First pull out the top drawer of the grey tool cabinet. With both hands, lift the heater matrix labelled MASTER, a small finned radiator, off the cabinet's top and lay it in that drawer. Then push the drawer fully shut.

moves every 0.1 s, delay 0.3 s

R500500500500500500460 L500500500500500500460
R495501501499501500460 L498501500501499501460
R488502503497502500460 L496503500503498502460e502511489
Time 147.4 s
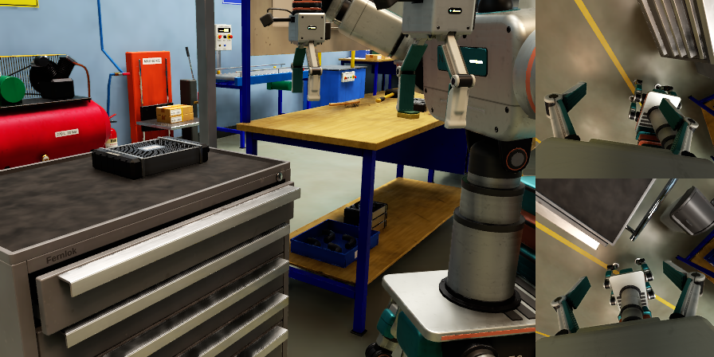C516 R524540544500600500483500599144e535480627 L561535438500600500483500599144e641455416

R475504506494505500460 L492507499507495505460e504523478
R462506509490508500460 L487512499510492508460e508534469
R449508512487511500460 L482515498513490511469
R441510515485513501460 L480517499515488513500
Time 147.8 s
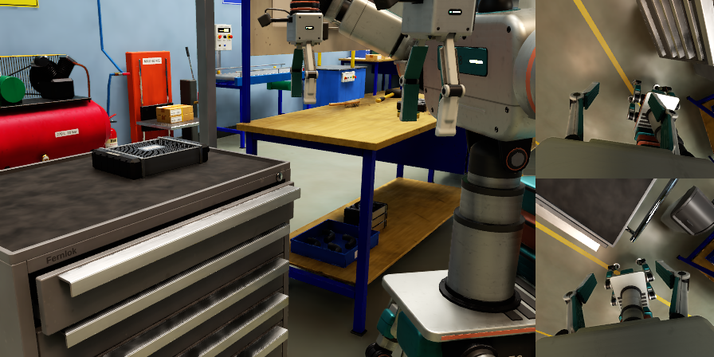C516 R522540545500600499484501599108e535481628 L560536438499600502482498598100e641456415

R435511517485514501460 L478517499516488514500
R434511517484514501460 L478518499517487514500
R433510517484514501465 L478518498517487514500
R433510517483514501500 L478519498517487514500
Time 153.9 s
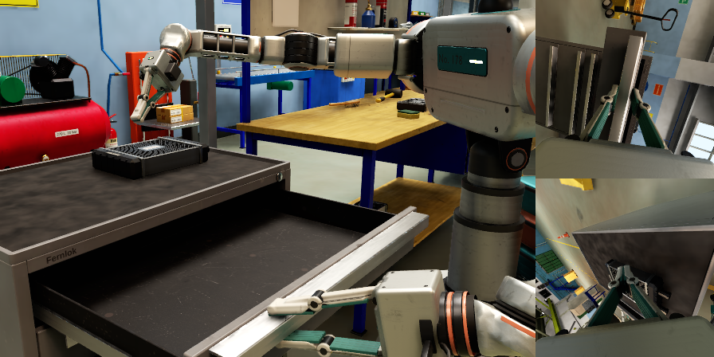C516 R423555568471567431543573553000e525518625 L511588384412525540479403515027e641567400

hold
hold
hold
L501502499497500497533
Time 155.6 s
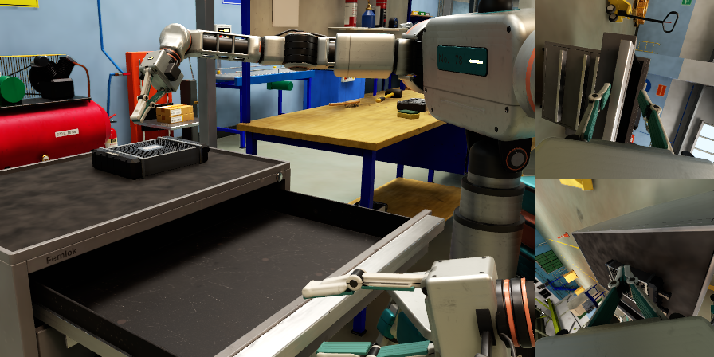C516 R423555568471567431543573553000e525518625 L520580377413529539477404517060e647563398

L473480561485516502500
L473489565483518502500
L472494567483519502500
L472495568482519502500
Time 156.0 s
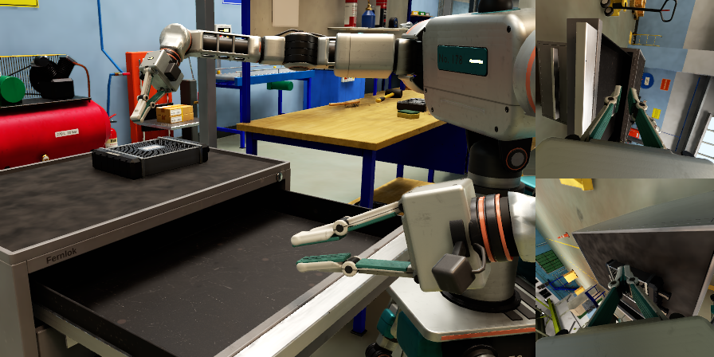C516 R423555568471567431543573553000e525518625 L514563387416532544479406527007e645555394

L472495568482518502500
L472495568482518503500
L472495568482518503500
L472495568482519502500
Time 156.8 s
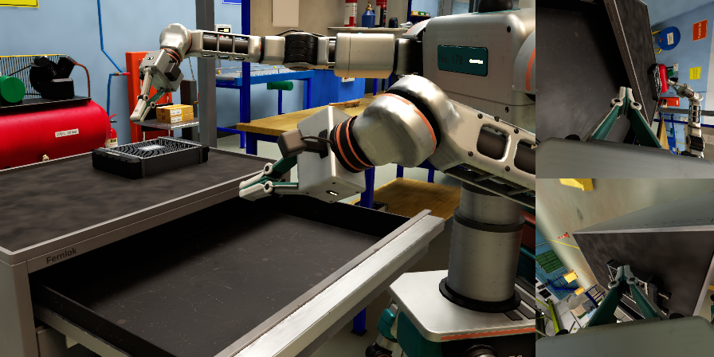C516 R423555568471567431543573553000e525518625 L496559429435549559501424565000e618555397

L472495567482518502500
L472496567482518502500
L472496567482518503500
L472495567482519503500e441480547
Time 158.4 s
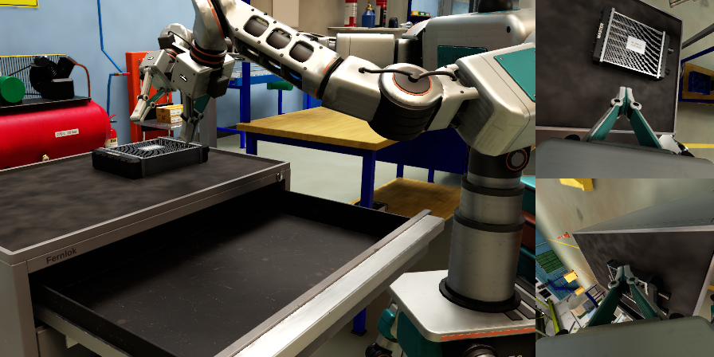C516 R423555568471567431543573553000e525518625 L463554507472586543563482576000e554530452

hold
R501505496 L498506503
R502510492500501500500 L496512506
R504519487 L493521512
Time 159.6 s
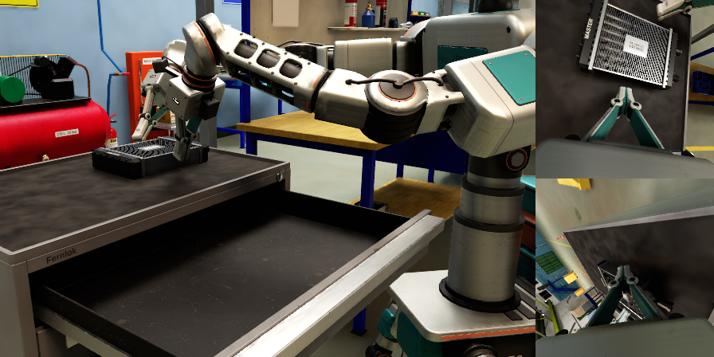C516 R426566559471567432544573553000e525526629 L457566515472586543563483575000e552534461

R509500489500500500500 L492500512
R509496486 L494496512
R509492485 L495491513
R509486484 L497485513
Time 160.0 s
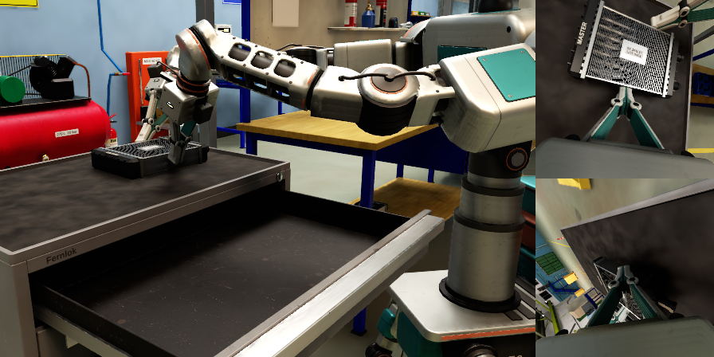C516 R428568556470567432544573553000e526528633 L454568519472586542563483576000e551531468

R509480484 L498479513
R510479484 L499477513
R510482484 L499480513
R509488484 L498486513
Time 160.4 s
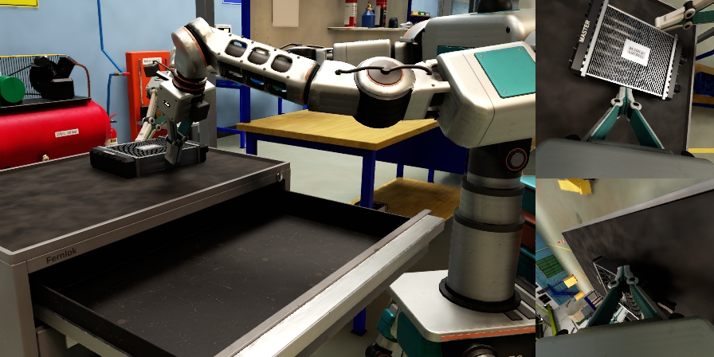C516 R428567556468568434544572553000e526527635 L452568519473587540562484576000e550529471

hold
hold
hold
hold
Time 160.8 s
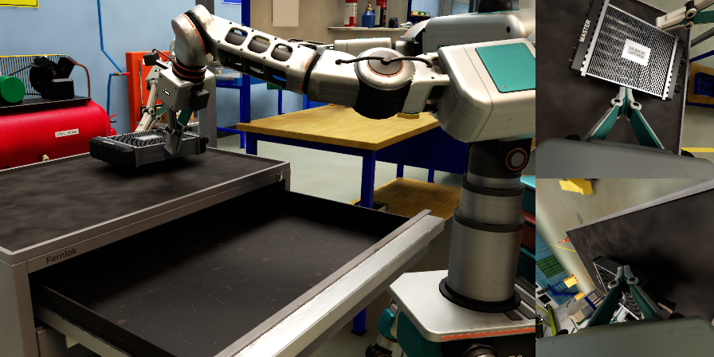C516 R428562557467568434544572553000e526524635 L453563519473587540562484577000e550525472

R513498478497497498500 L502495507
R518498472497498498500 L507495501503502502500
R526498462497499498500 L513495489503503502500
R533498453497500499500 L519496479503504501500
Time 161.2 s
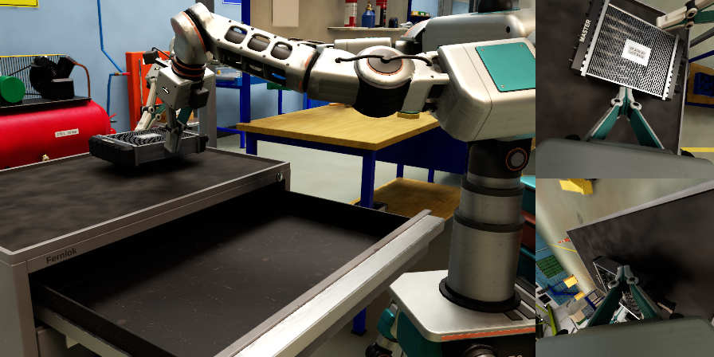C516 R428561556467568434544572553000e526524635 L452562519473587540562484577000e550525472

R539498445497500499500 L524496471503505501500
R544498439497500498500 L528496465503506500500
R546498436497500498500 L530496461503507500500
R548498435498501498500 L531497460503507500500
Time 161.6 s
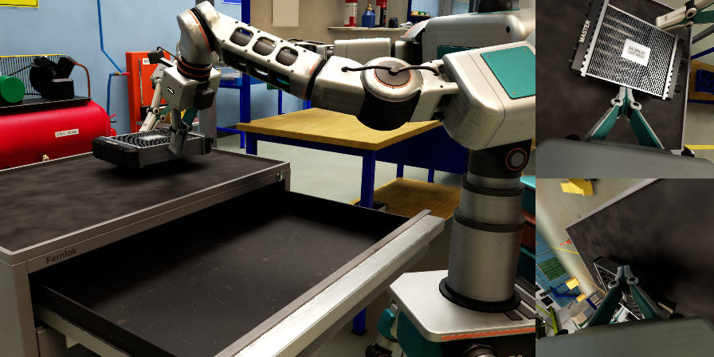C516 R433561550465568435546573552000e526525637 L457562512473588540564485576000e551529464

R548498435498501498500 L531496460502507500500
R549498435497501499500 L532497460502506500500
R548497434497501499500 L532496460502506500500
R549498435497501499500 L531497460502507499500
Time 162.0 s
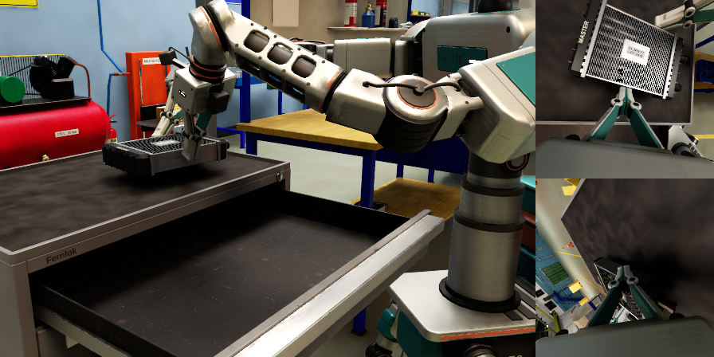C516 R444561535462568437548572549000e527524638 L466561496476588541567485572000e556535448

R548498435497500499500 L531497460502507499500
R549498435497500499500 L531496460502507499500
R549497435497500499500 L531496460502507500500
R549497435497501499500e499500459 L531497460502507500500
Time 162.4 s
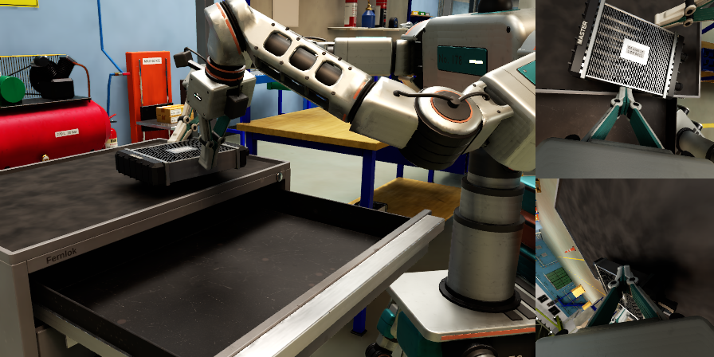C516 R456561519459568439551572547000e526522633 L477561480480589541571485569000e563538434

R549497436497501499500 L531497460502507500500
R548497436497501499500 L530497461502506500500
R548497436497501499500 L530497461502506500500
R548497436497501499500 L530497461502506500500
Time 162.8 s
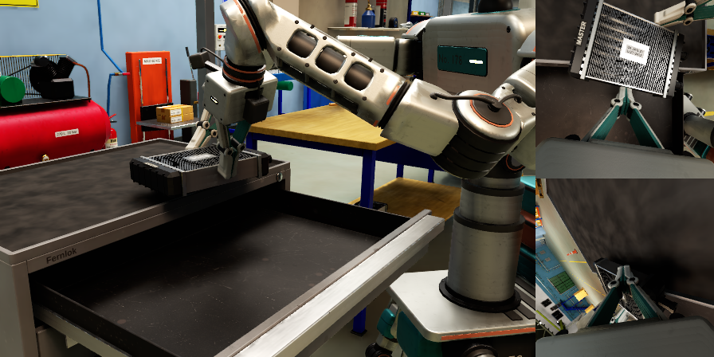C516 R468561504456568441553572544000e525520623 L487561463483590540575485565000e571538422

R549496436497501499500 L531497461503507500500
R549496436497501500500 L530497462503507500500
R549497437497501500500 L530498462503507500500
R547501438497501500500 L529501463503506500500
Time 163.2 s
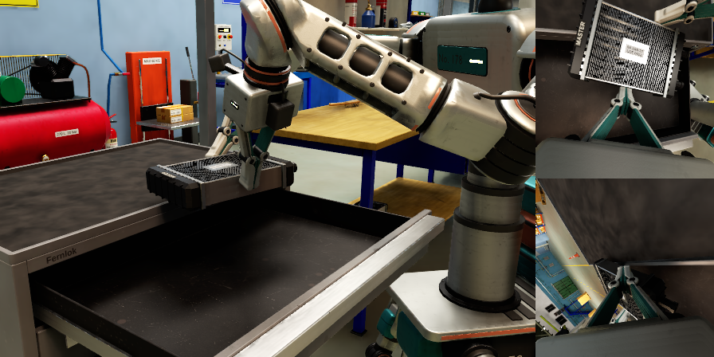C516 R480561488453568444556572541000e526518610 L497561447487591539578485561000e581537412

R544510442497500500500 L526510468503506500500
R539521449497499500500 L522522475503505500500
R531533460 L514534487e517523494
R522542471 L507542498e512530499
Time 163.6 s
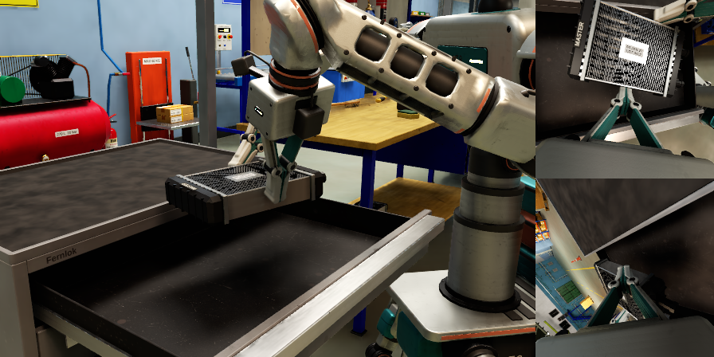C516 R492562472450568446558572538000e529516594 L507561431490591539581485557000e590535404

R516546480497497500500 L502547507
R513548485 L499549512504502501500
R512545486 L498547513
R511542487 L497543514
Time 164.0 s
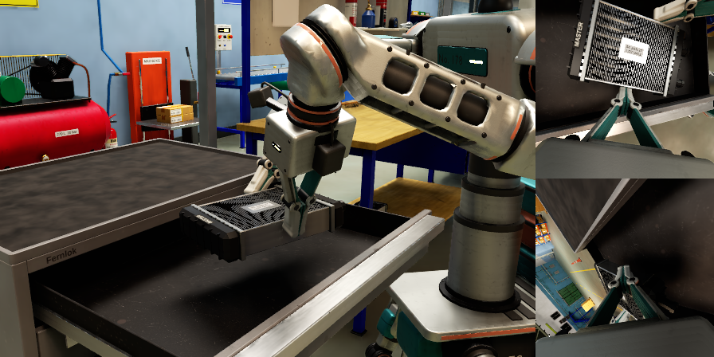C516 R498573464449568447559572537000e533521583 L513572422492592539582484555000e597539401

R510533487 L497535514
R510525488 L497527515
R510517488 L497519515
R510513488 L496514515
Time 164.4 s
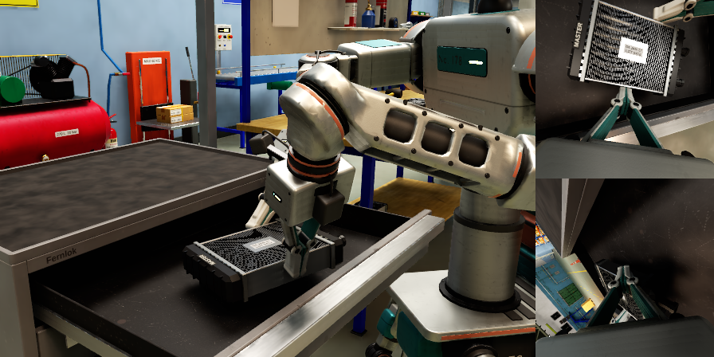C516 R499588463449568447559572536000e534530582 L513587422492592539582484554000e599548402

R510508488 L496508514
L496504514
hold
hold
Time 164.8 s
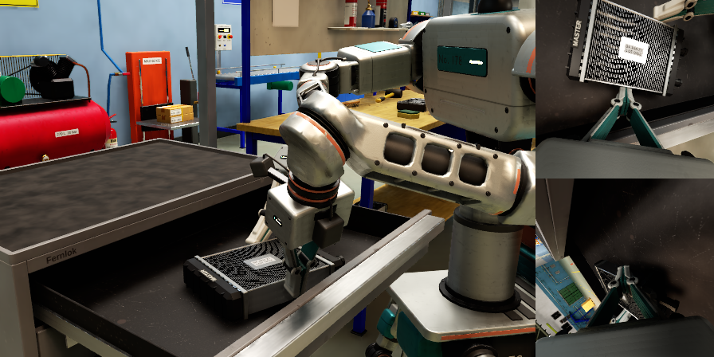C516 R499594464449567447558573536000e535535581 L513594422492592539582484554000e600552403

R508504495 L498503506
R505502502 L501500499
R502494510 L504490491
R497481516 L506476485
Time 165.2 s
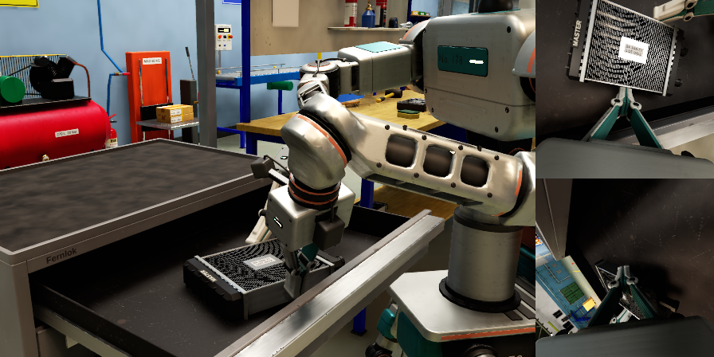C516 R499594464448567446558574536000e535535582 L513594422492591540582484554000e600552403

R493460516 L507455483
R496444511 L509441487498499500500
R499438504 L517440483495495500500
R500439500501500499540 L528447474492491499500
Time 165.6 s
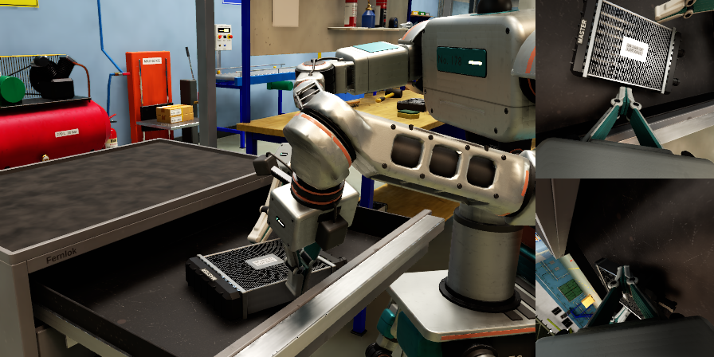C516 R499591466451567444557573536000e533535586 L514590419492590542583483553000e601551402

R501449499500500500540 L541461464489487498500
R502461499500500500540 L549475458488484498500
R502477499500500500540 L552489454486483497500
R500488499500500500537 L551502455486482497500
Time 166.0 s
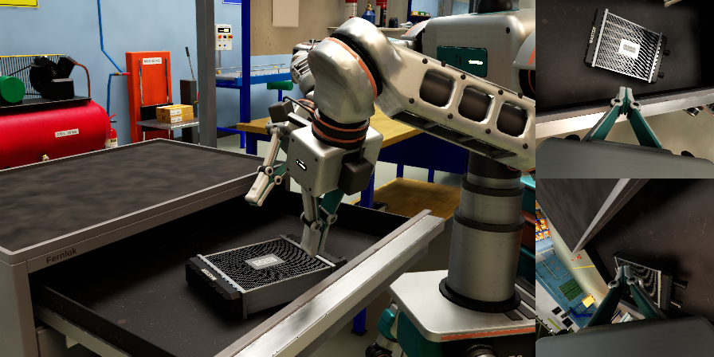C516 R498572468451567444558573537000e531523589 L520572413489593536580486559000e605541397

L540521465488485498500e549492489
L526539478490488498500
L512544489493492499500
L505538495
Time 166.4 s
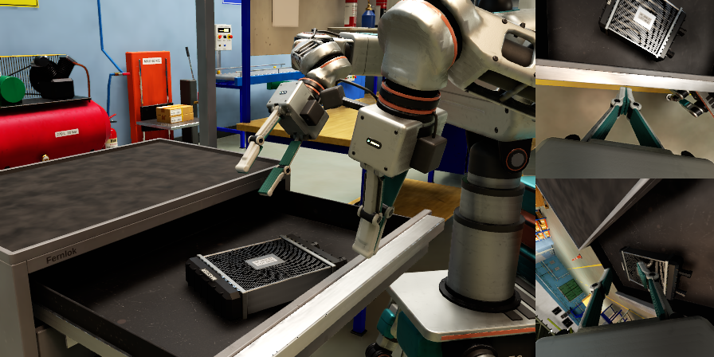C516 R499565468451567444558573537061e531517589 L536569399486597520567495574000e622533390

R500500500 L502524498498498500500
hold
hold
hold
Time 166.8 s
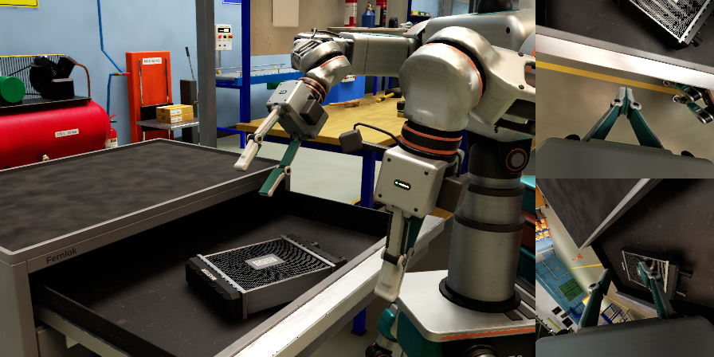C516 R499564468451567444558573537060e531517589 L541581395486598511560500580000e632534389

hold
hold
L494500504
L489500508
L482500514
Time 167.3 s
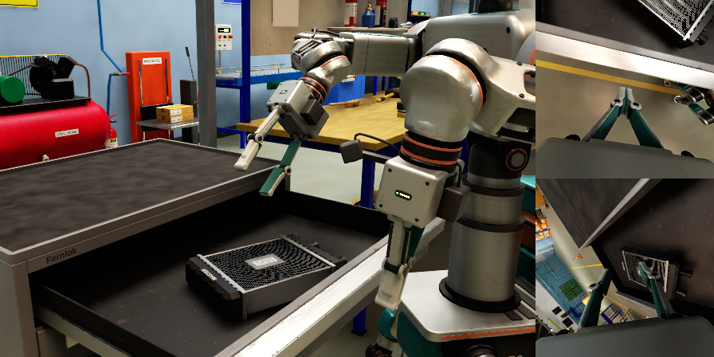C516 R499564468451567444558573537060e531517589 L541583395486598511560500580000e633534389

L478500517
L475500519
L473500521
L467500525
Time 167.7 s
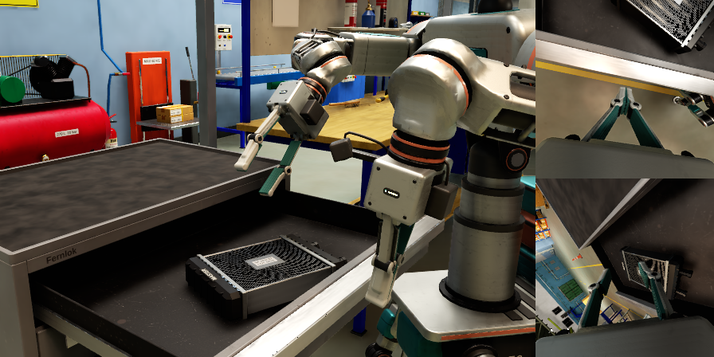C516 R499564468451567444558573537060e531517589 L537583397486598511560500580000e630536389

L459500531
L453500536
L449500539
L447500541
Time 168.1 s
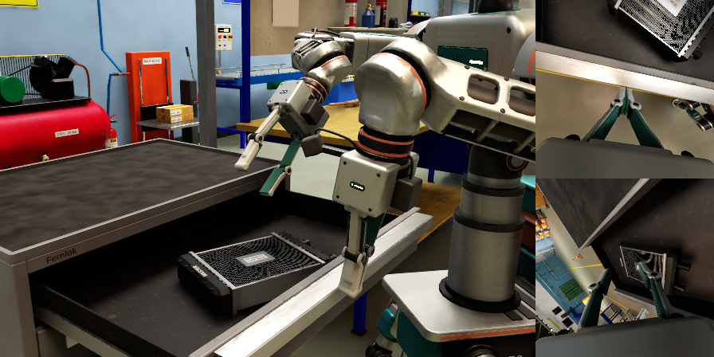C516 R499564468451567444557573537060e531517589 L528583404486598511560500580000e621539392

L446500542
L446500542
L446500542
L446499542
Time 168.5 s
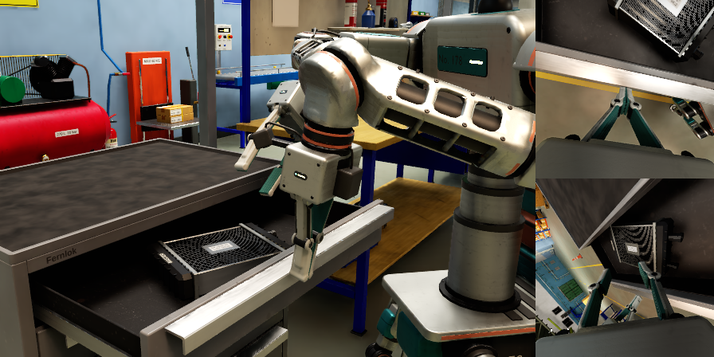C516 R499564468451567444558573537060e531517589 L513583416486599511560500580000e604543398

L446499543
L446499542
L447500541
L451500538
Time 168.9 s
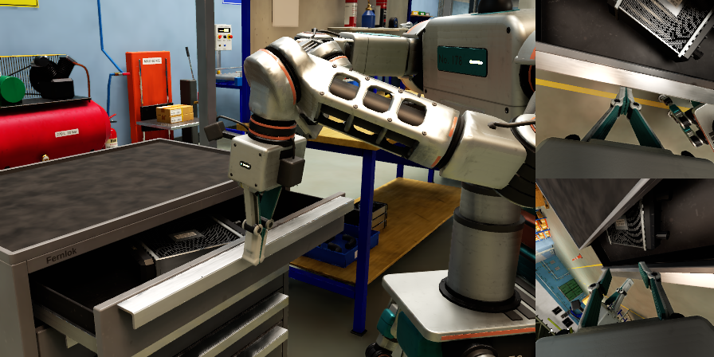C516 R499564468451567444558573537060e531517589 L496583428487599511560499580000e586543409

L457500534
L466500526
L474500520
L479501516
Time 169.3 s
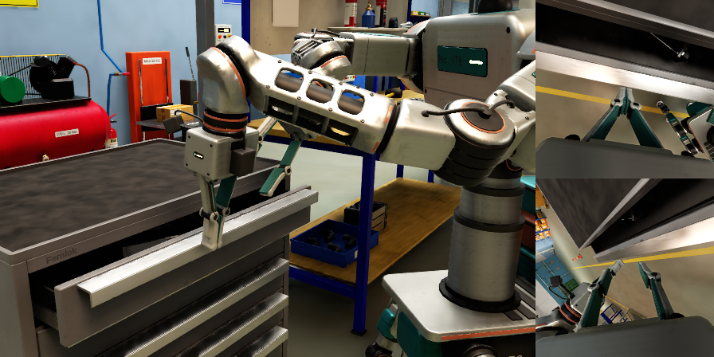C516 R499564468451567444558573537060e531517589 L479583441487599511560499580000e571541424

L481500514
L482500514
L483500513
L484500512
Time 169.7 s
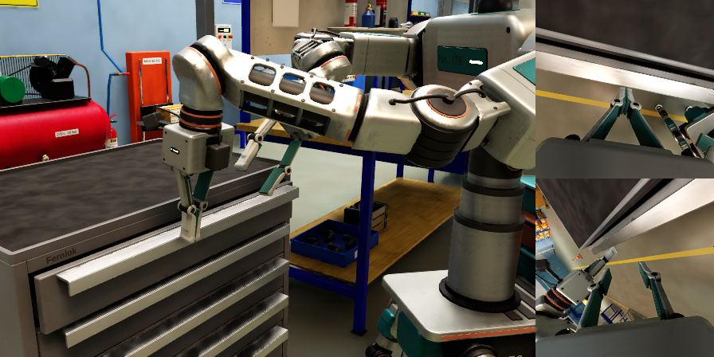C516 R499564468451567444558573537060e531517589 L471583448486598511560499580000e562537435

L486500510
L485500511
L486500510501499502500
L491499507
